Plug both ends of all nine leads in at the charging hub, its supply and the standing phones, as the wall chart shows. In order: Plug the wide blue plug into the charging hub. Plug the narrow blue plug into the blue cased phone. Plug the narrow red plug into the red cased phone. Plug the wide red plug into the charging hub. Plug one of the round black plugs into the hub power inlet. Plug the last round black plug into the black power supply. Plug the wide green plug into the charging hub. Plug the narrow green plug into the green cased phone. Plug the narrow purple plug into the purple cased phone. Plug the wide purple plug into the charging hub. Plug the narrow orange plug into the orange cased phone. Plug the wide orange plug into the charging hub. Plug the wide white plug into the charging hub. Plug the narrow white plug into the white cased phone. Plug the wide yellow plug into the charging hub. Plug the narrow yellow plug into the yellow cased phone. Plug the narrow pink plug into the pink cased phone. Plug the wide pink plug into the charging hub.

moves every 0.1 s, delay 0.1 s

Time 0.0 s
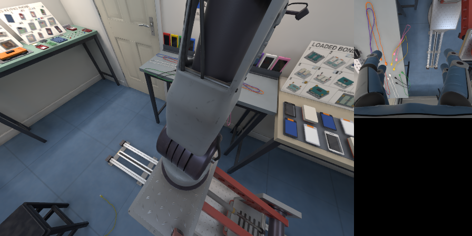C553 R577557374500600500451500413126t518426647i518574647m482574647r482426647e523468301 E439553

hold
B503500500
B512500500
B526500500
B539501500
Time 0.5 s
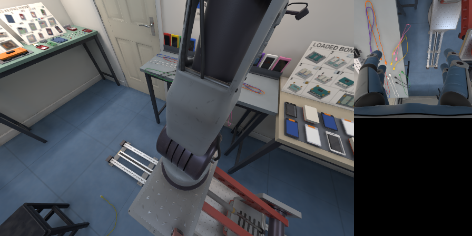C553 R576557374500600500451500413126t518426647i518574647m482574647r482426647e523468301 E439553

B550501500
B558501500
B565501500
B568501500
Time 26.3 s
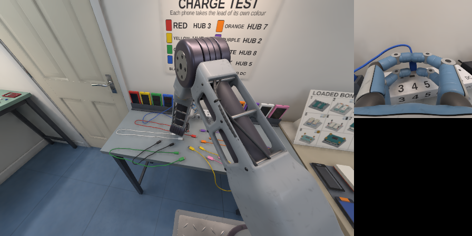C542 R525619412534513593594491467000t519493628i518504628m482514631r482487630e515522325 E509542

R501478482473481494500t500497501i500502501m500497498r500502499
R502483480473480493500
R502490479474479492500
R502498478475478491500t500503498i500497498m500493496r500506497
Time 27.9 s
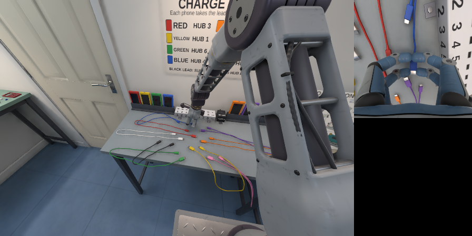C542 R525637384495599511536492593000t519492628i518504627m482513630r482487630e537503316 E509542

R499505499494492497500t500505497i500491495m500487493r500513492
Rt499500500i500497499m500494497r500507497
Rt500497501i500502501m500498499r500502498
Rr500502499
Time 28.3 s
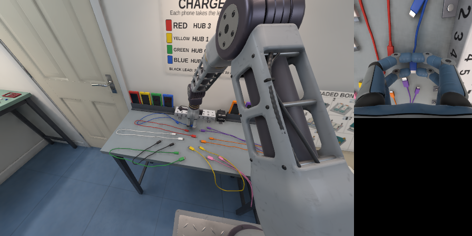C542 R524639383500600500524500597000t519493628i518504628m482513630r482487630e535508320 E509542

hold
Rt500503498i500496497m500493496r500507496
R500502500t500509495i500487492m500485491r500515491
R500504500t500513492i500482487m500479486r500521486
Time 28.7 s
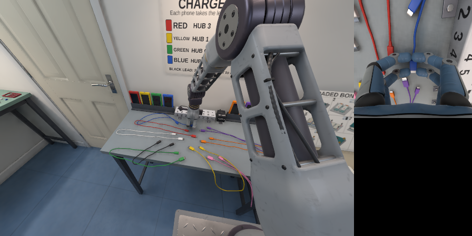C542 R524639383500600500524500597000t519490629i518505628m482514630r482487630e535508320 E509542

R500506500t500509494i500486490m500482488r500518488
R500506500t499505497i500492495m500487493r500513493
R500507500t499500500i500498499m500493497r500507497
R500507500t500497501i500503501m500498499r500502499
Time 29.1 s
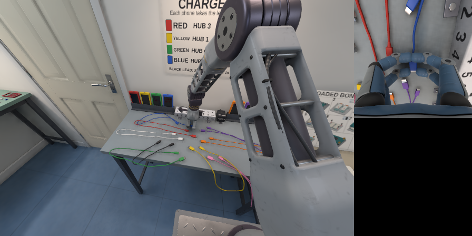C542 R524641383500600500524500597000t519493628i518504627m482514630r482487630e535509321 E509542

R500500500t500497501i500503501
Ri500502501
Rt500500501i500500501
Rt500502500i500498500
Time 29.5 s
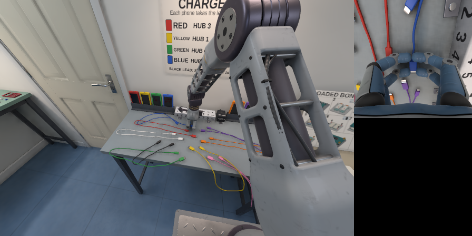C542 R524641383500600500524500597000t518490629i518506629m482514630r482487630e535509321 E509542

hold
Rt500502500i500498500
Rt500503499i500495498m500495498r500505498
Rt500496500i500504500m500501499r500499499
R500499500t500485503i500518502m500511501r500489501
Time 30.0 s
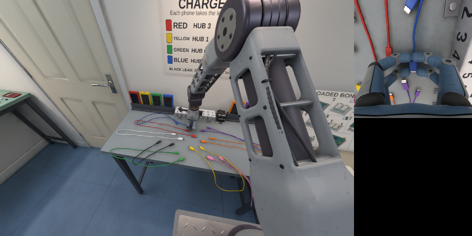C542 R524641383500600500524500597000t518492629i518504629m482514630r482487630e535509321 E509542

Rt500477502i500527502m500517501r500483501
Rt500481501i500524501m500516501r500484501
Ri500514500
hold
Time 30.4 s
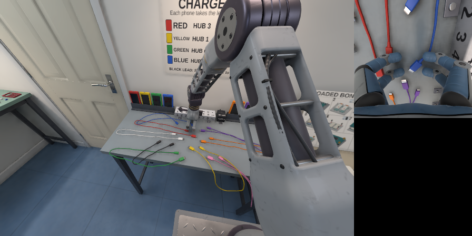C542 R524641383500600500524500597043t518470631i518529631m482529631r482472631e535509321 E509542

R500499500
R500497500
R500492500t500501500i500499500
R500489500
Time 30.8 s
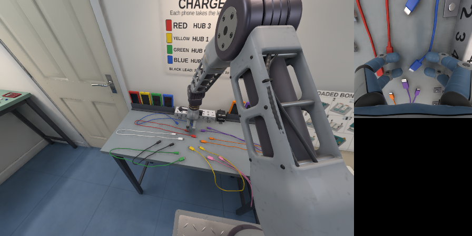C542 R524640383500600500524500597047t518468631i518532631m482531631r482469631e535508320 E509542

R500490500
R500493500
R500492500
R500491500
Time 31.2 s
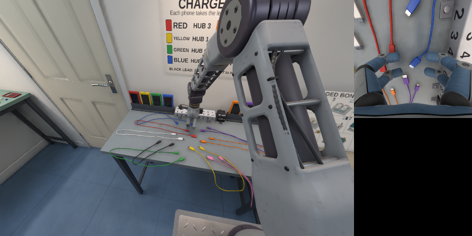C542 R524637383500600500524500597046t519469631i518531631m482531631r482469631e536506319 E509542

R500492500
R500494500
hold
hold
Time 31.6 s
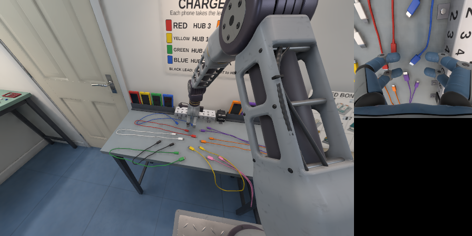C542 R524634383500600500524500597046t519469631i518531631m482531631r482469631e536504317 E509542

hold
R500494501501505499500
R500487502502512499500
R499483504503520499500
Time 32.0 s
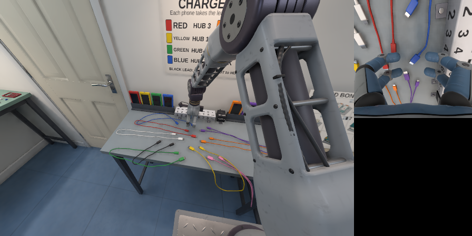C542 R525632383500600501528499596046t519469631i518531631m482531631r482469631e536504317 E509542

R499485506503525499500
R498489507503527498500
R498495507503528498500
R498501507502528498500
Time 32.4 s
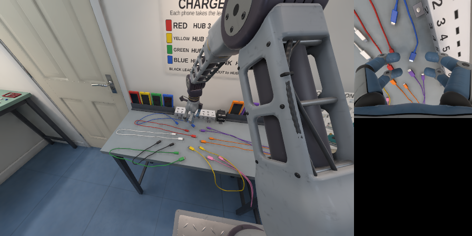C542 R524627386503600505559494580046t519469631i518531631m482531631r482469631e535501314 E509542

R498505506502527499500
R499509505502525499500
R500510504501522499500
R501511503500517499500
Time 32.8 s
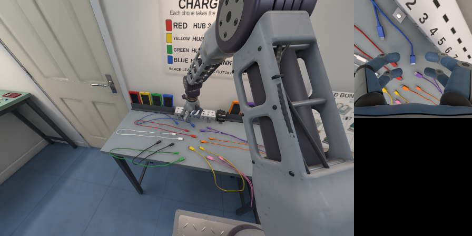C542 R524629388507600505584491553046t519469631i518531631m482531631r482469631e533503316 E509542

R501511501500512499500
R501508501500507499500
R500505501
R500502500
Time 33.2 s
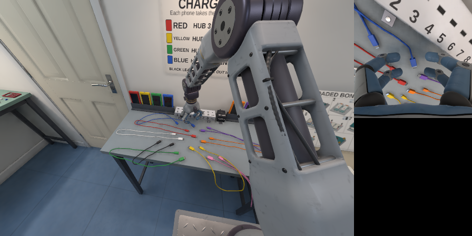C542 R524633389509600504591490540046t519469631i518531631m482531631r482469631e533506318 E509542

R500502499
hold
hold
hold
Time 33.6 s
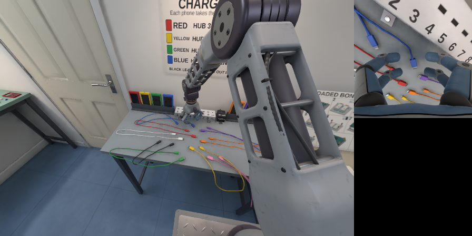C542 R524633388509600504591490540046t519469631i518531631m482531631r482469631e532507319 E509542

R501504500i500498500m500498500r500502500
R501508501500499500500t500504500i500495500m500495500r500505500
R502511501t500507500i500491500m500491500r500509500
R502510501t500510500i500489500m500489500r500511500
R502510500t500511500i500495500m500490500r500505500
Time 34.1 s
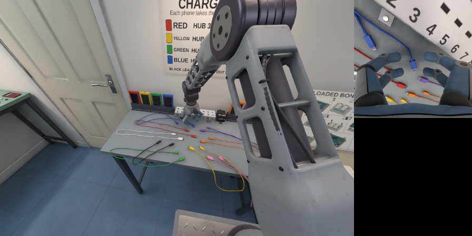C542 R524636389509600504591490541038t519472631i518527631m482527631r482473631e532508320 E509542

R501510500i500495500m500495500r500505500
R501509500t500496499i500498499m500498499r500502499
R500509500t500499498i500489496m500492496r500511496
R500508500t500498500i500498500m500499500r500502500
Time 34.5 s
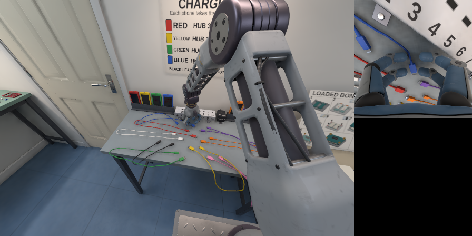C542 R525640389509600504591490541022t519481631i518519631m482519630r482480631e532510322 E509542

R500507500t500505501
R500506500t500505499i500495499m500495499r500505499
R500507500t500510495i500487493m500488495r500514493
R500507500t500501500i500501501m500503504r500499501
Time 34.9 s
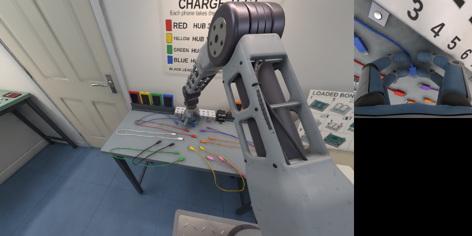C542 R525642389509600504591490541018t519482631i518516630m482514627r482484630e532512323 E509542

Rm500507506r500497502
Rm500512509r500494503
R501505500m500514510
Ri500502500m500516510
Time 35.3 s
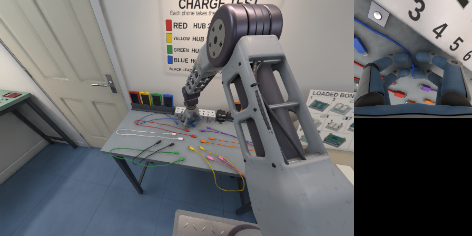C542 R525643389509599504591490541015t519484630i518515630m482509624r482484630e532512323 E509542

Rm500517511
Rm500518512
Rt500504500i500498500m500508509r500502500
Rt500506500i500495500m500502506r500505500
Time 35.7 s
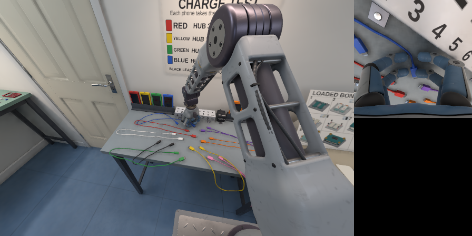C542 R525643389510599504591490541018t519483631i518517630m482513626r482482631e532512323 E509542

Rm500500505
Rt500504500i500495500m500500505r500505500
Rt500503500i500495500m500500505r500501500
Rt500503500i500495500m500500505
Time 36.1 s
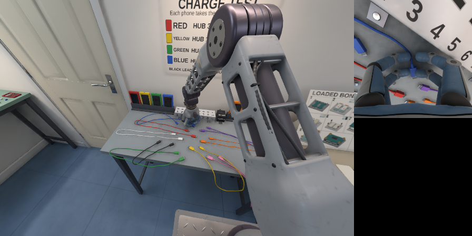C542 R525643389510599504591490541007t519489631i518512631m482511626r482486632e532512323 E509542

Rt500504500i500495500
Rt500504500i500495500r500501499
Rt500505500i500495500m500500505
Rt500505499i500495500
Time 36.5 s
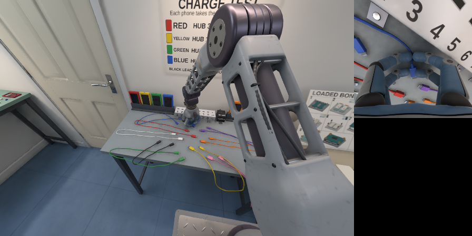C542 R525643389509599504591490541000t519492632i518506631m482511626r482486631e532512323 E509542

Rt500505499i500494500m500505505
Rt500504496i500494496m500500502r500506497
Rt500510492i500485490m500492498r500515492
Rt500515488i500478483m500484493r500522486
Rt500516488i500477482m500483493r500523485
Rt500516488r500517489
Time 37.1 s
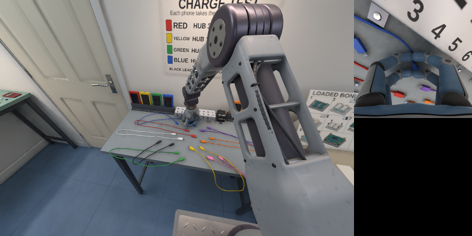C542 R525643389509599504591490541000t519493631i518506631m482505624r482493628e532512323 E509542

hold
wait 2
R500500500500500500500
Rm500488495
Rt500517487i500476482
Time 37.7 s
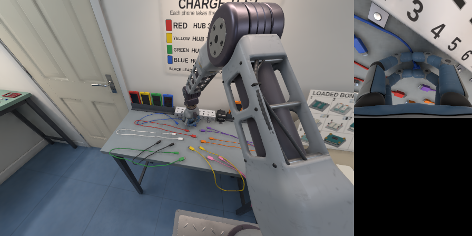C542 R525642389509599505591490541000t519493632i518506631m482506626r482495627e532512323 E509542

Rm500487493r500515490
R500500500
Rt500517487
Ri500475481m500486492
hold
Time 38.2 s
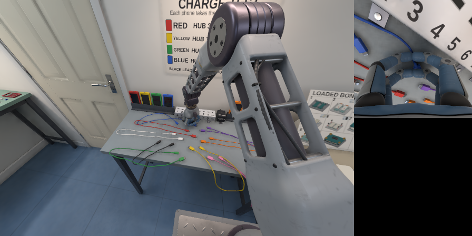C542 R525642389509599504591490541000t519493632i518506632m482506626r482495627e532512323 E509542

Rt500518486r500516489
R500502500t500514488i500479484m500490494r500512492
R500505499t500500495i500497493m500503500r500498498
R501507499t500482498i500518498m500519504r500481503
Rt500476500i500526499m500525505r500475504
Rt500476502i500527501m500529507
Rt500483502i500515501m500528507r500487501
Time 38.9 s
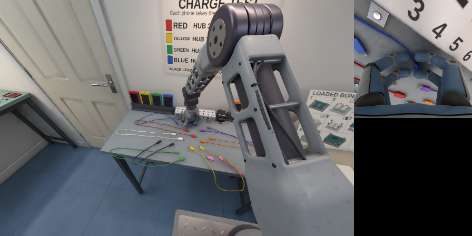C542 R525643389509599504591490541019t519481630i518517630m482512624r482482630e532512323 E509542

Rt500488502m500523505r500492500
Rt500491502m500519505r500494500
R500505499t500497501m500501502r500497501
R500503499499499500500t500501503i500497499m500489499r500502500
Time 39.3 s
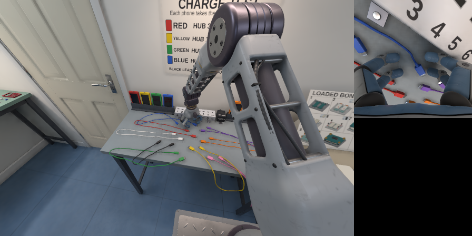C542 R525643389509599505591490540046t519468629i518530630m482540631r482471629e532512323 E509542

R500500500t500505502i500492498m500480496r500508499
R500495500t500508500i500487495m500480494r500512496
R500491500t500501500i500503501m500499500r500497501
R499489499
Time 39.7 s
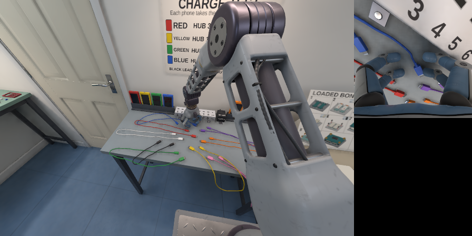C542 R525642389509600504591491541036t519471631i518524628m482525628r482476628e532512322 E509542

R499488499t500496500
R498485499
R498485500m500502501
R498488500
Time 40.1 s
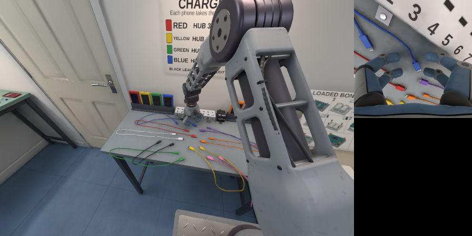C542 R525637388509600504591490541044t519470630i518530630m482530630r482470630e532509320 E509542

R499492500
hold
hold
hold
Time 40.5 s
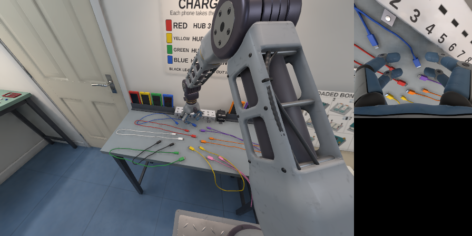C542 R524633388509600504591490541045t519469630i518530631m482531631r482470630e532507318 E509542

R500496499500494500500
R499492499500487500500
R498486499500479500500
R498483498499473500500
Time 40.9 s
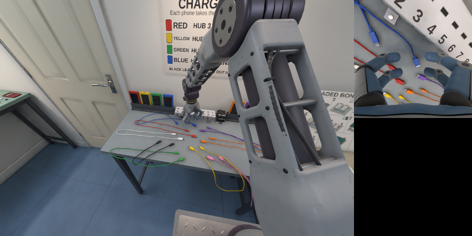C542 R524632388509600505587490549045t519469630i518530631m482531631r482470630e533506318 E509542

R498481497499470500500
R499483498500470500500
R500485498500470500500
R502487498499470499500
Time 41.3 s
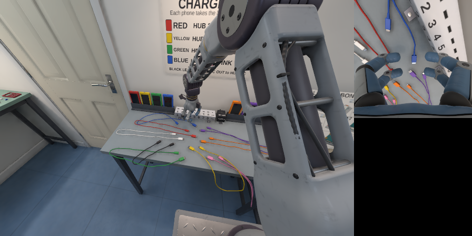C542 R523625387506600507561490578045t519469630i518531631m482531631r482470630e534501313 E509542

R503491498499470499500
R503494498499470499500
R503497498499470499500
R504500499498470499500
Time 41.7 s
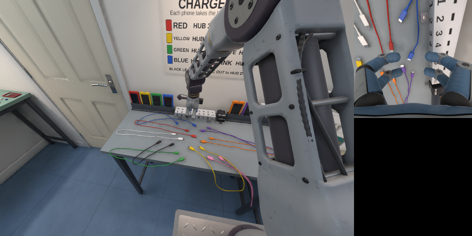C542 R524621387504600508524491597045t519469630i518531631m482531631r482470630e535498311 E509542

R505504499498470499500
R505508498497470499500
R504510498497470499500
R505513498497470499500
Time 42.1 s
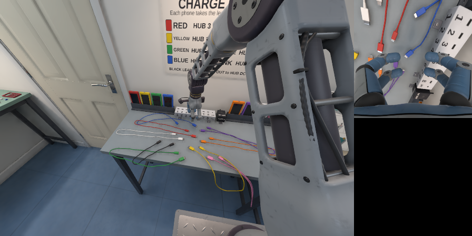C542 R526622386502600507482494598045t519469630i518531631m482531631r482470630e537498311 E509542

R505515498497470499500
R505517498497470499500
R504516498497473500500
R504514498497476500500
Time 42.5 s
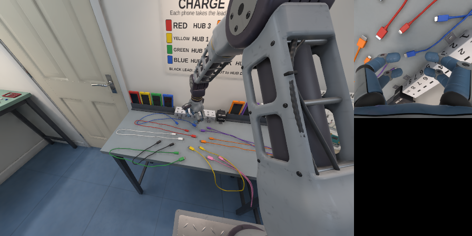C542 R528628385501600503443498582045t519469630i518531631m482531631r482469630e537501315 E509542

R503510498498482500500
R502507499499487500500
R501505499
R500504500
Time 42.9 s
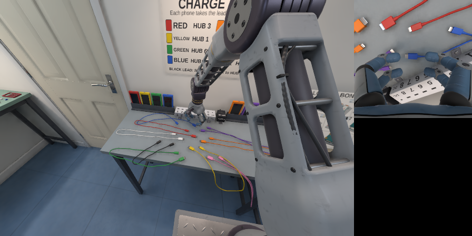C542 R529632384500600500423500564045t519469630i518531631m482531631r482469630e538504317 E509542

R500502500
R500502500
hold
hold
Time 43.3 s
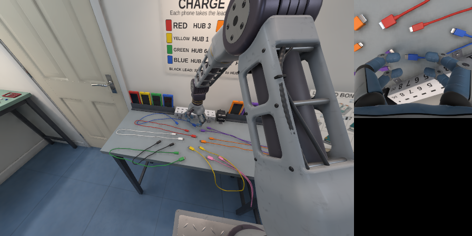C542 R529634384500600500422500563045t519469630i518531631m482531631r482469630e538505318 E509542

hold
R500490499501500501500
R500482498502503502500
R499481499503514504500
R497490501503525507500
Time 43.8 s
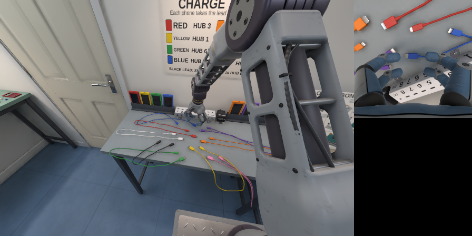C542 R529630384499600502423498564045t519469630i518531631m482531631r482469630e538502316 E509542

R497495500502531509500
R498496500502532509500
R498497501501532509500
R499498501500532509500
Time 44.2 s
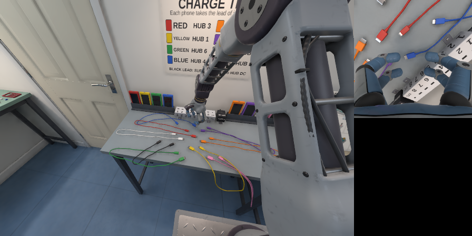C542 R527627384490599507454489588045t519469630i518531631m482531631r482469630e541499312 E509542

R499500501500533509500
R500500501499533509500
R500502501499532509500
R501503502498532509500
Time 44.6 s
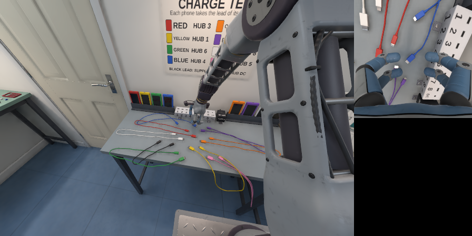C542 R527627385483598513499486599045t519469630i518531631m482531631r482469630e543497311 E509542

R501505501498532509500
R502507502497532509500
R502508502497529508500
R502509503497525507500
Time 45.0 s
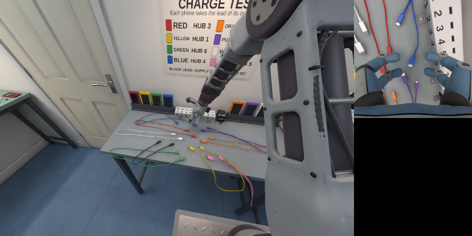C542 R527628385478596519544492589045t519469630i518531631m482531631r482469630e545498311 E509542

R502507502498519505500
R502506501498513504500
R501504500499507502500
R500504500
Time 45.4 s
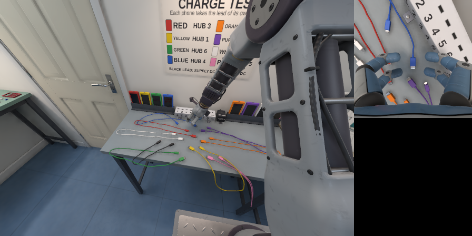C542 R528631386477595522568499573045t519469630i518531631m482531631r482469630e545499313 E509542

hold
R500502500
R500501500
hold
